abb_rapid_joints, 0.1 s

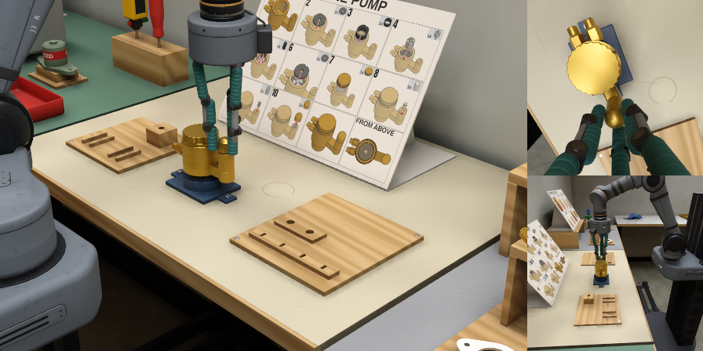R joints -64 77 19 97 -21 76 36, 471 62 102, 0 1 -100, 94 34 0, 25. Torso joints 631. Camera -300 -847 633, 61 65 -44, 73 -69 -1
MoveAbsJ [-64.1,77.4,19.1,97.0,-20.8,75.5,35.5], vmax, fine, tool0;
g_MoveTo 24.9;
Set_torso [631.1];

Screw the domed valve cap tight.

MoveAbsJ [-65.2,78.6,19.6,95.9,-21.0,76.0,61.3], vmax, fine, tool0;
g_MoveTo 17.5;
